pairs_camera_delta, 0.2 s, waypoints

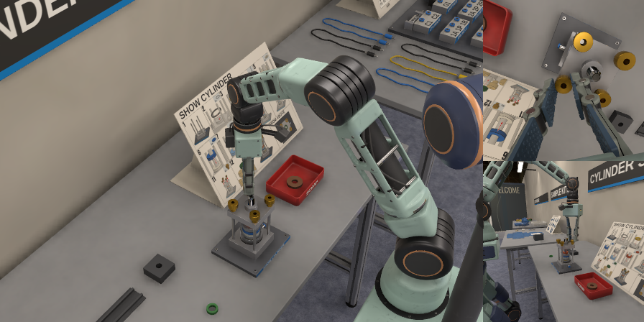R 17 53 1578, 2 74 67, 5 67 -74, 24. Camera 1289, -1 -74 -67

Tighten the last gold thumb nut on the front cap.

position x=-1 y=-1 z=-1 rotation rx=+0.6 ry=+15.4 rz=+14.1 grip=-10
